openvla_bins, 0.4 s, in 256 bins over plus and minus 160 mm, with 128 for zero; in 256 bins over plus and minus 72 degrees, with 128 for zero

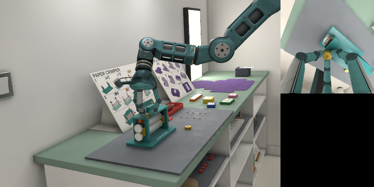R 21 72 1088, 8 98 19, 36 -20 91, 20, tips 0 -19 151, 16 9 151, -14 8 150. Base. Camera 1277, -7 -98 -19

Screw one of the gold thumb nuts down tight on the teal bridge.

128 128 127 130 145 132 9 128 128 128 129 126 128 128 128 128 128 128 128
